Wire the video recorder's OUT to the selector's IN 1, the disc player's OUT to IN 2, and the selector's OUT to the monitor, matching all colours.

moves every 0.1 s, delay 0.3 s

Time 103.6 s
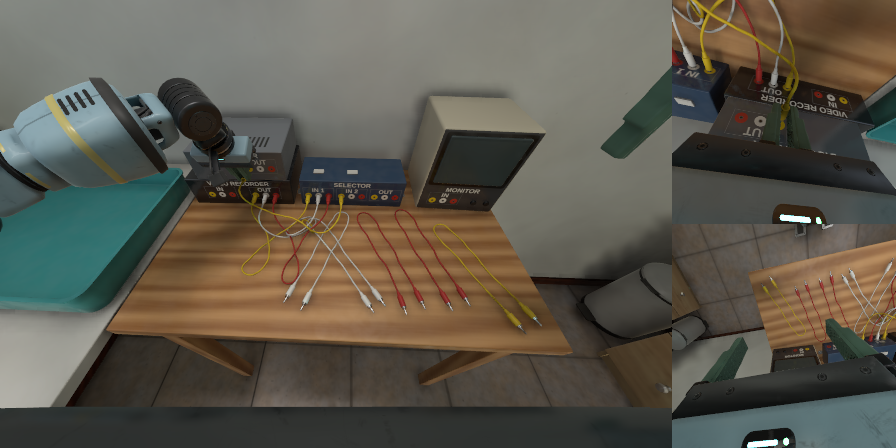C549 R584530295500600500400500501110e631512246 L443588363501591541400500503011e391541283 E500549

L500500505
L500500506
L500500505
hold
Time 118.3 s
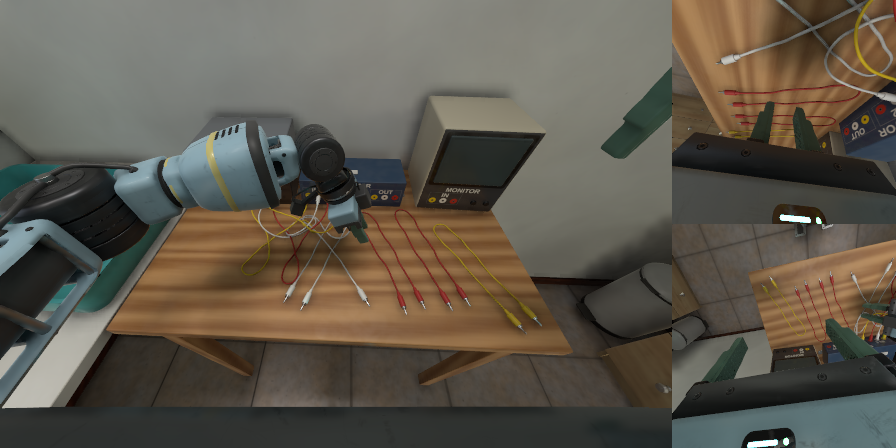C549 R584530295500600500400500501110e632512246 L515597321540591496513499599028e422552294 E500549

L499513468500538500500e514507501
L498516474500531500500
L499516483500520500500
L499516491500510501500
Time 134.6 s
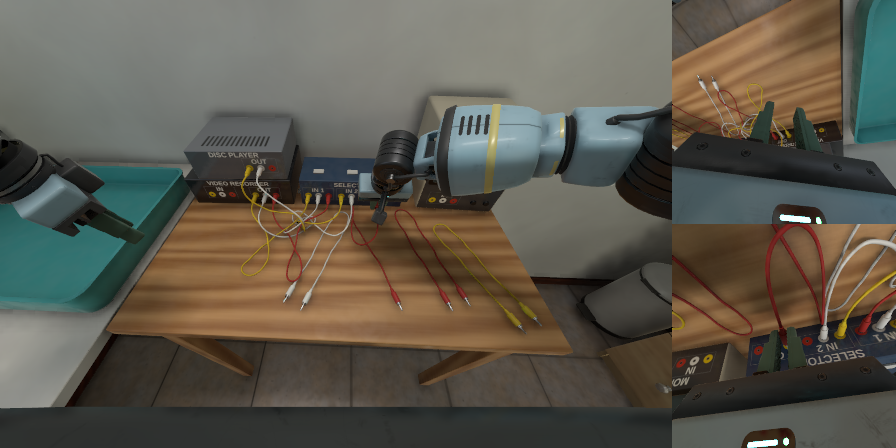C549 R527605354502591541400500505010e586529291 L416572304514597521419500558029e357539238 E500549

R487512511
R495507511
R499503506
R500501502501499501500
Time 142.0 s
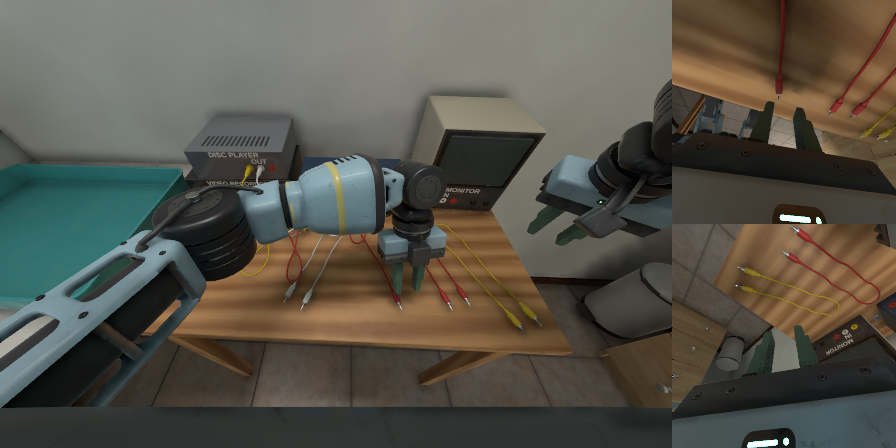C549 R586572303515597520420500559028e637525243 L535608295506591460599500515029e459557292 E500549

L497520501500495500500
L499516500
L500511500
hold
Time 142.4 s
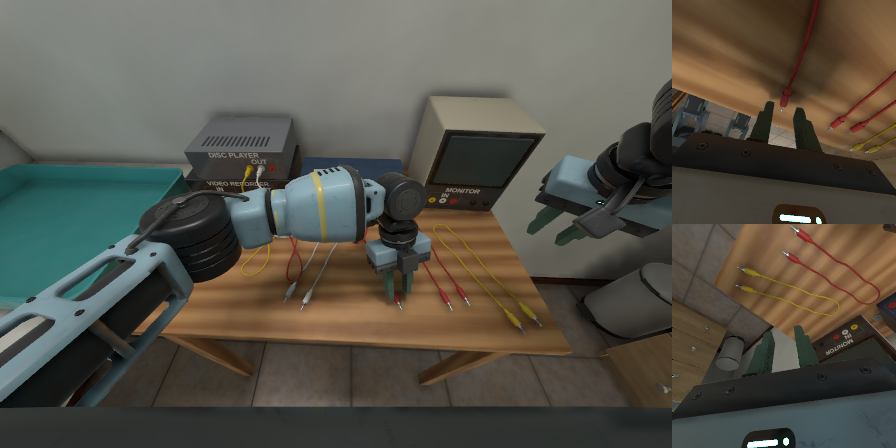C549 R586572303515597519420501559028e638525243 L532616295512591461595500530029e452562292 E500549

hold
hold
L500502500500500500471
hold
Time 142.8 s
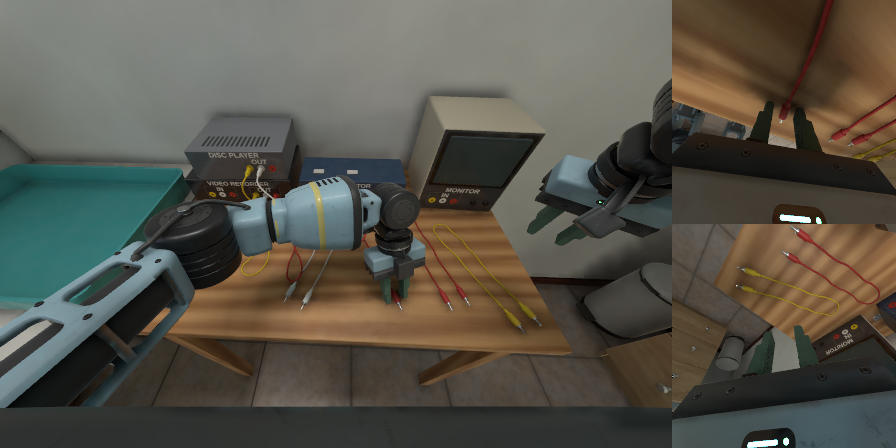C549 R586572303515597520420500559028e637525243 L532619296513591461595500531029e452564292 E500549

hold
hold
hold
hold
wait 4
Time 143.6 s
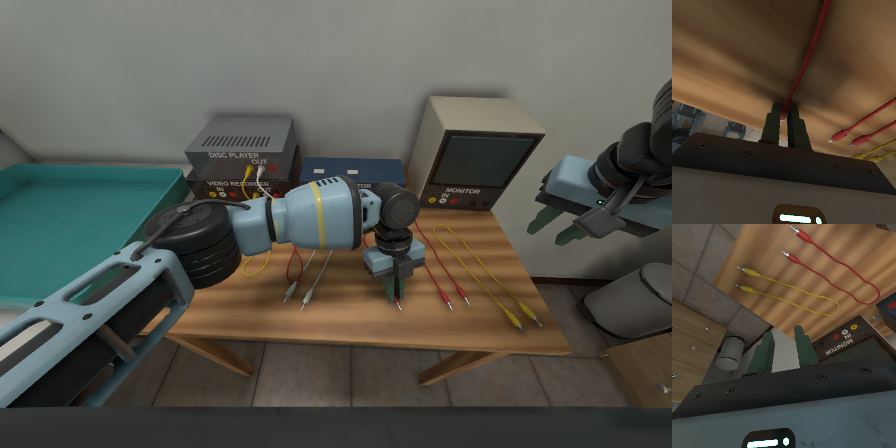C549 R586572303515597520420501559028e638525243 L532619296512591461595500531011e452564292 E500549

L501497501500499500500
L499487502500498500500
L493472506500492500500e484484506
L483460511500484500500e468479508
L472456518500474500500e455478508
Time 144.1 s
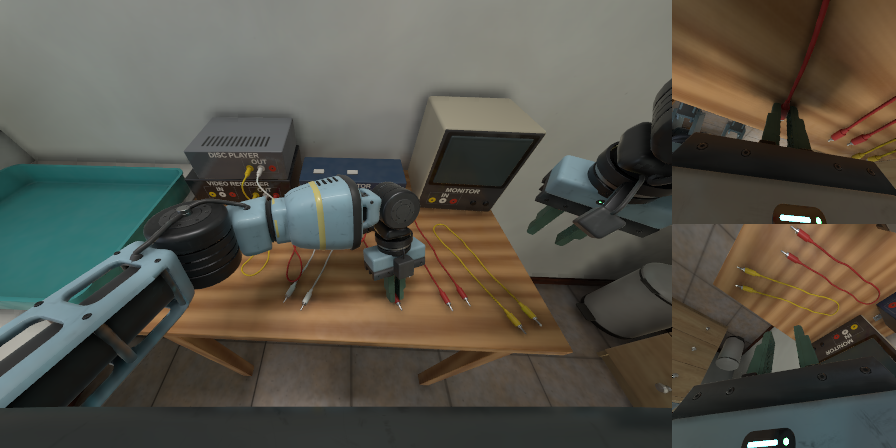C549 R586572303515597519420501559028e637525243 L532617296513591461595500532010e451563292 E500549

L464457524500466500500e444480504
L458461527499461500500e439480499
L454466529499457500500e439481494
L452470530499455500500e441482489
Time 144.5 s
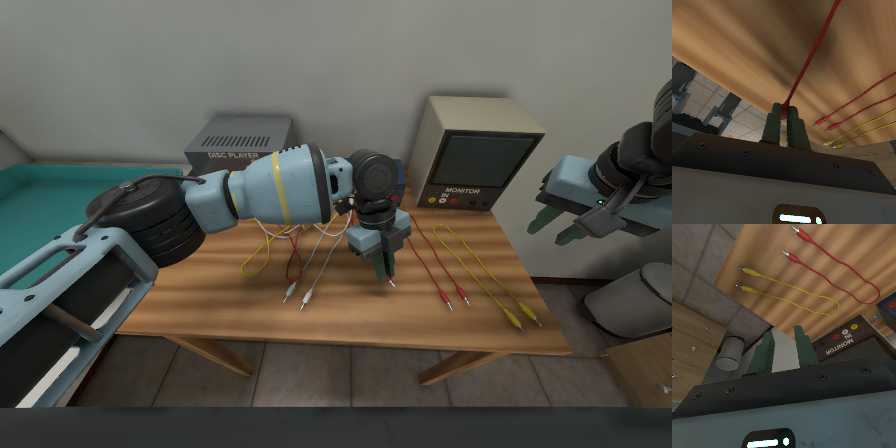C549 R586572303515597520420500559028e637525243 L521599303526592469577500564010e434553295 E500549

L450474531499454500500e445483485
L448478532500453500500e448483481
L447481532500453500500e455484480
L447484531499454500500e461486479
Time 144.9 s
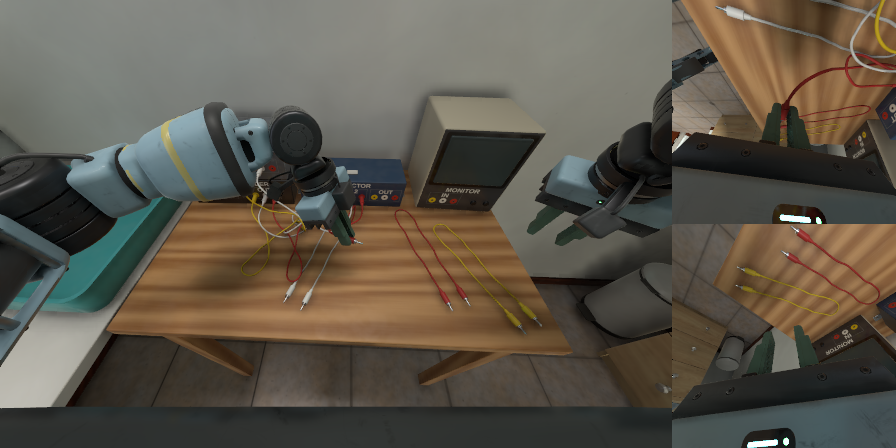C549 R586572303515597520420500559028e637525243 L503587314539591488530500595010e414547293 E500549

L446487531499453500500e468488480
L445490532500453501500e474488482
L444494532500453501500e481491486
L444497532500454500500e485493488
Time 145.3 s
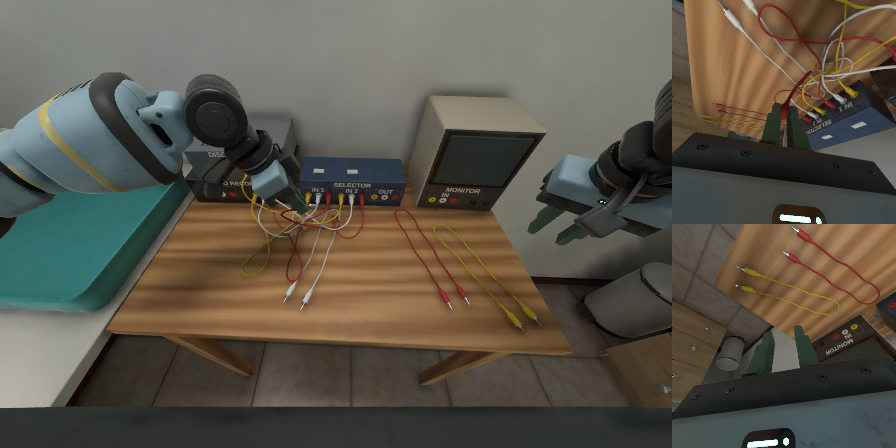C549 R586572303515597520420500559028e637525243 L481579328538591515462500593010e394541285 E500549

L445500533500454500500
L450504533500459500500
L460510531500467500500
L473512527500477501500
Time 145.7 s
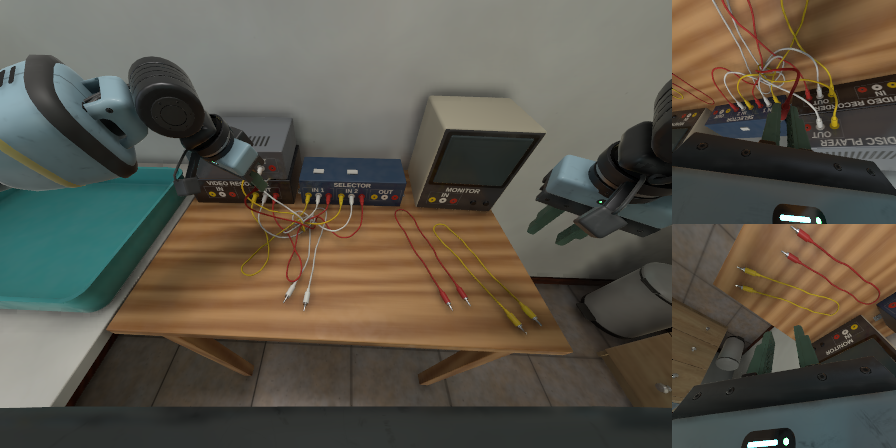C549 R586572303515597520420500559028e637525243 L457577342519591536412500547010e384537278 E500549

L486512521500487501500
L495509513
L499504505500499500500
hold
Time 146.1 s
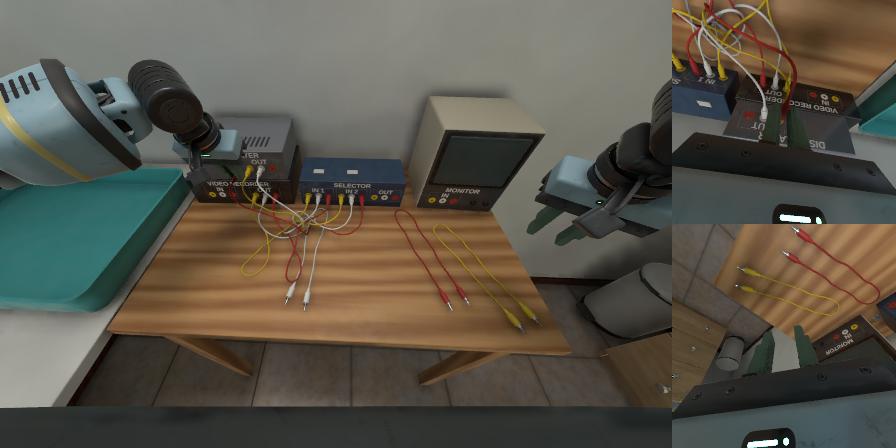C549 R586572303515597519420501559028e637525243 L442581355502591541400500505010e385538278 E500549

hold
hold
hold
hold
hold
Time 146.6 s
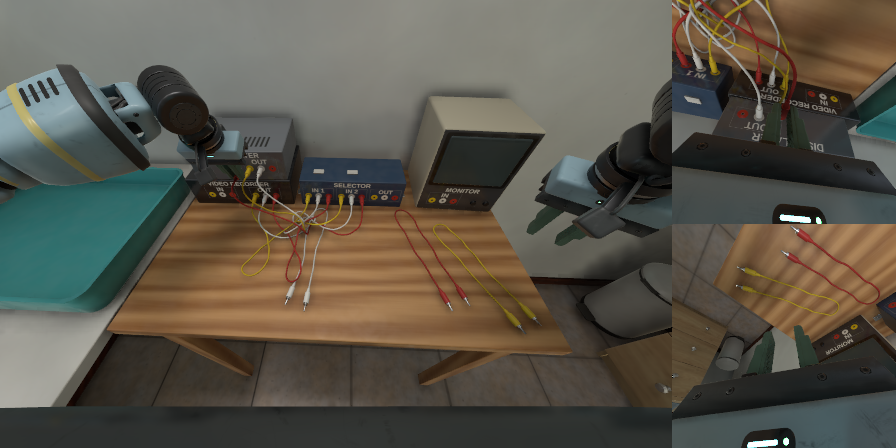C549 R586572303515597520420501559028e637525243 L441582357501591541400500503010e386539279 E500549

L507501500
L515502501
L525505503e516498511
L530507504e520498513
L530509505
L525510507
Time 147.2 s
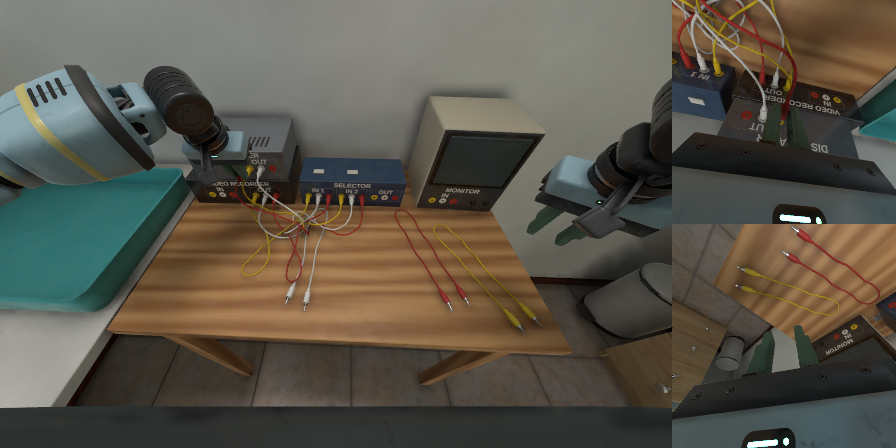C549 R586572303515597520420501559028e637525243 L445583357501591541400500503010e390539282 E500549

L515509509
L507506509
L502503506
hold
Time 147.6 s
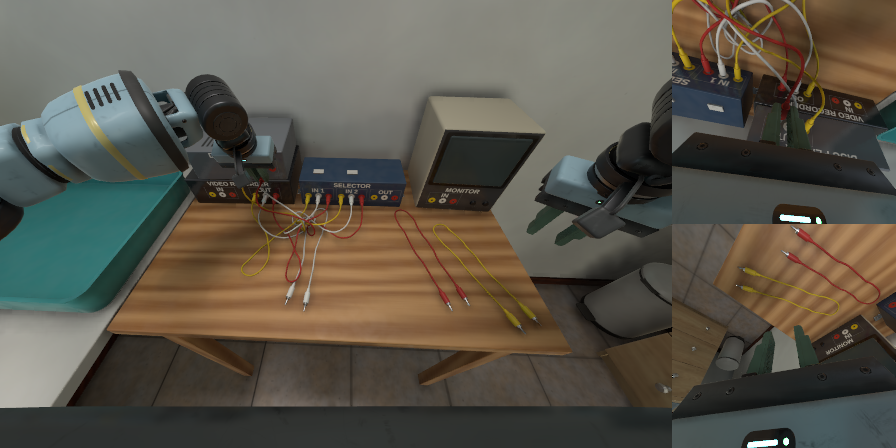C549 R586572303515597520420501559028e637525243 L457587360501591541400500503010e398540287 E500549

hold
L500500500500499500500
L500500500
hold
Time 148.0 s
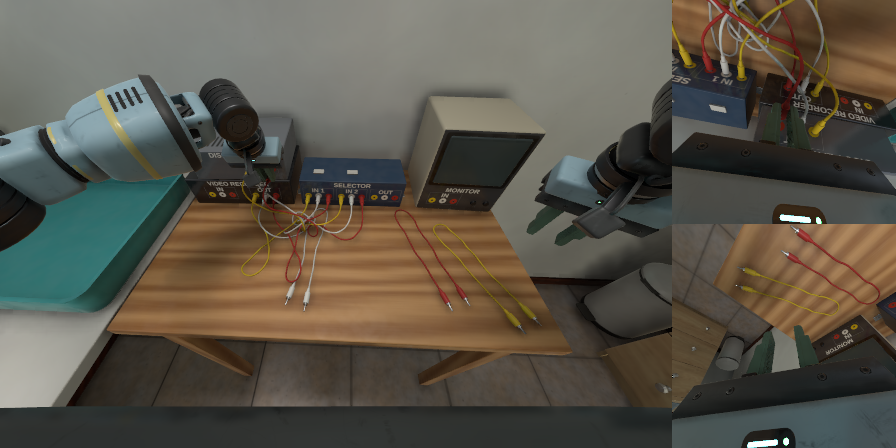C549 R586572303515597520420501559028e637525243 L458588362501591541400500503010e400541288 E500549

hold
L500500503
L500499505
L500500506
L500500505
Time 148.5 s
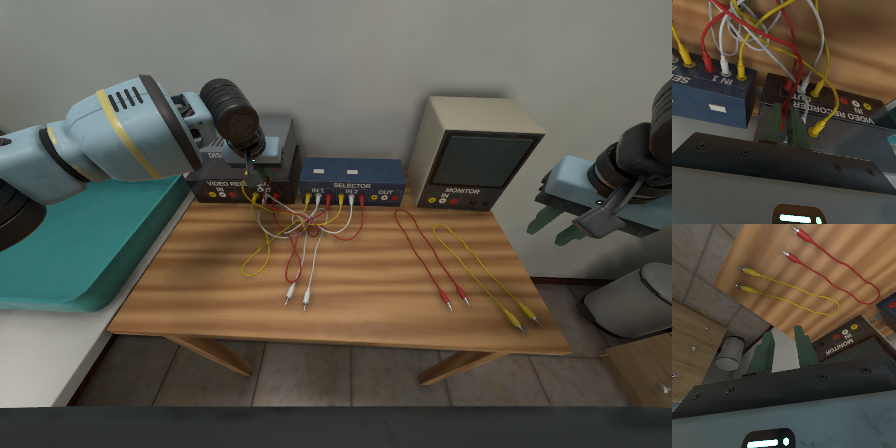C549 R586572303515597520420501559028e637525243 L458588362501591541400500502010e400541288 E500549

L500500504
L500499504
L500500505
L500500506
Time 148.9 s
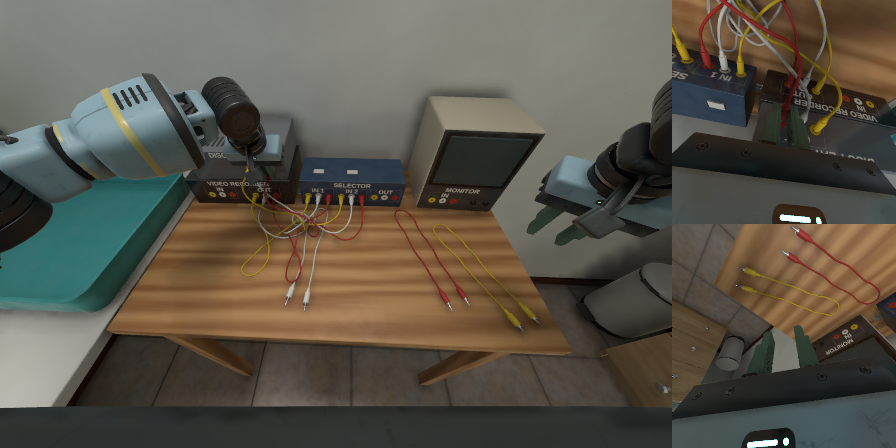C549 R586572303515597520420501559028e637525243 L458588364501591541400500502010e402541289 E500549

L500500505
hold
hold
hold
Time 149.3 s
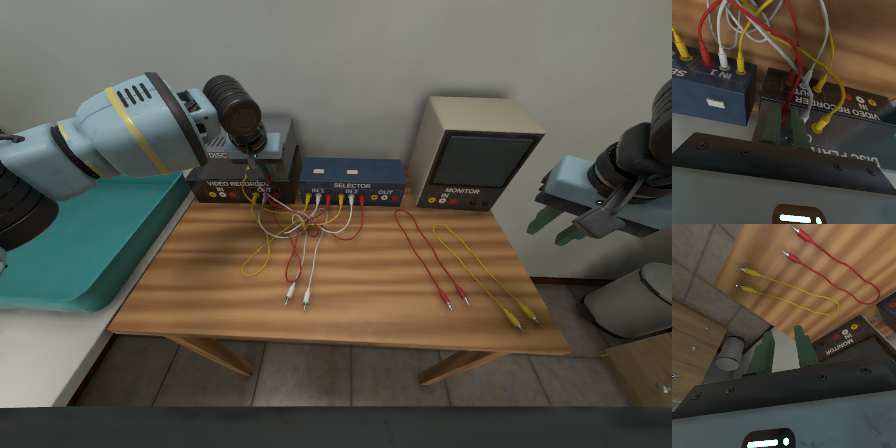C549 R586572303515597520420500559028e637525243 L458588366501592540400500502010e403541289 E500549

L500500506502500500500
L500500509503500500500
L500501511505500500500
L500501513507500499500
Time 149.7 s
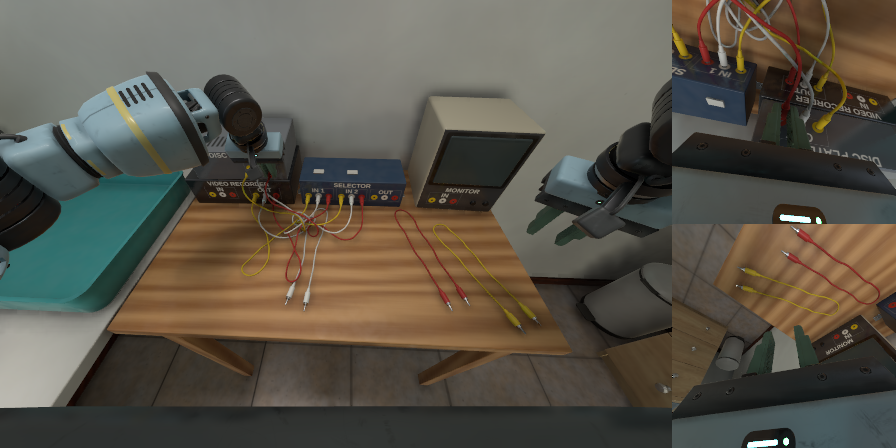C549 R586572303515597520420500559028e637525243 L458588366501591541400500502010e403541289 E500549

L500501513507500499500
L500500511
L499500510500500500500
L499500509497500500500
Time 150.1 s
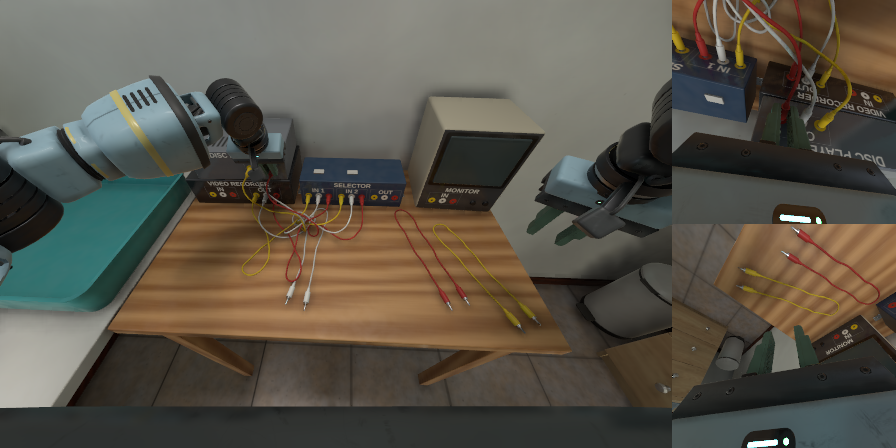C549 R586572303515597520420500559028e637525244 L458588368501590544400500502010e403542290 E500549

L499500509498500500500
hold
hold
L498499505502500500500
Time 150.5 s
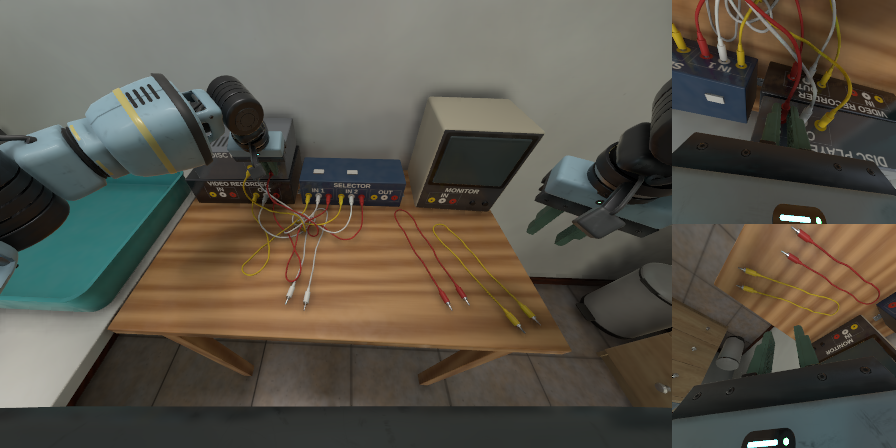C549 R586572303515597520420500559028e637525244 L458588369501591541400500502010e405542291 E500549

L498499503501500500500
L499499500e497496499
L499499499
L499499498
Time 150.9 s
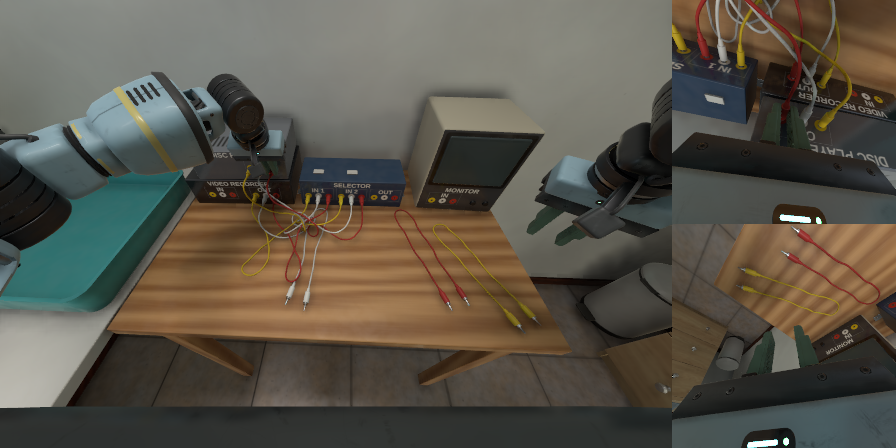C549 R586572303515597520420500559028e637525243 L458588369501592540400500502010e405542290 E500549

hold
hold
L499499498500500501511
hold
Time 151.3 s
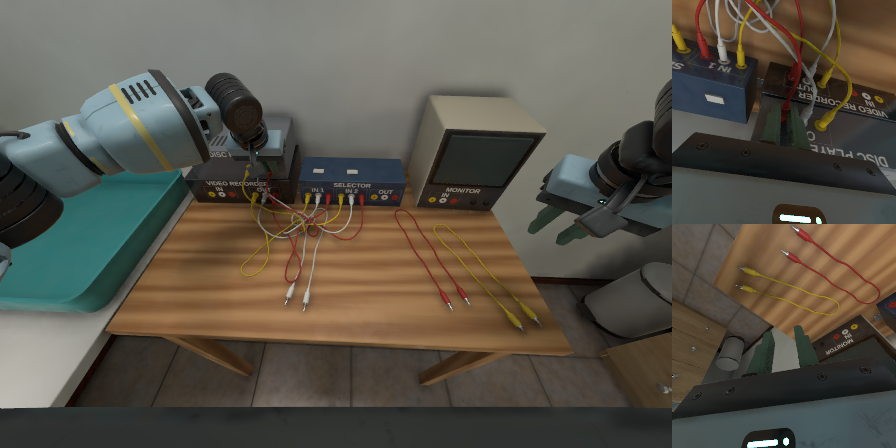C549 R586572303515597519420501559028e637525243 L458588368501591541400501502010e404540289 E500549

hold
hold
L499499500
L499493499
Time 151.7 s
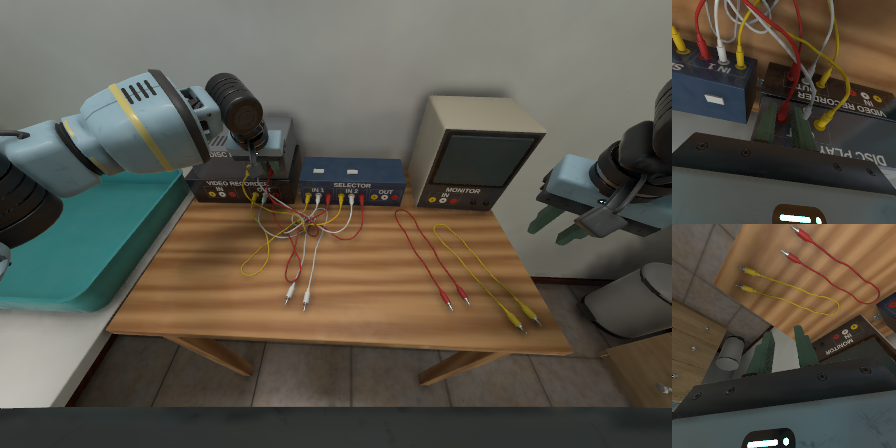C549 R586572303515597520420500559028e637525243 L458587368501591541400500502021e404540290 E500549

L499486497
L498477495
L497471493
L496473494
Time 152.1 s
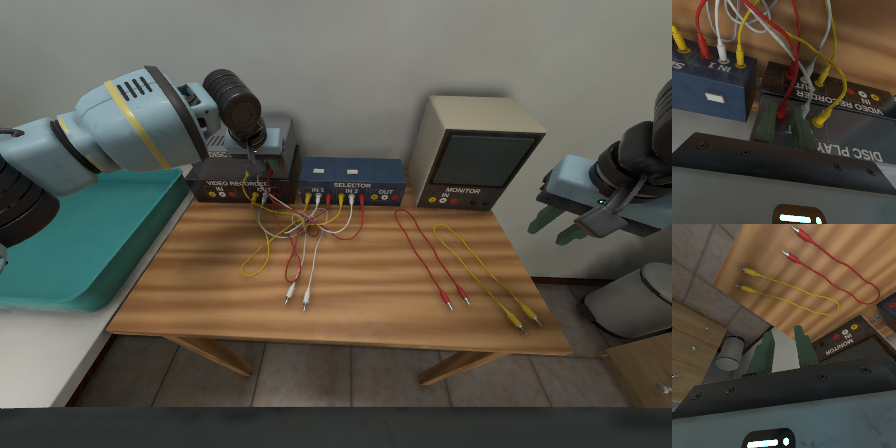C549 R586572303515597519420501559028e637525243 L458584367501591541400500502021e403539289 E500549

L496481495
L497490497
hold
hold
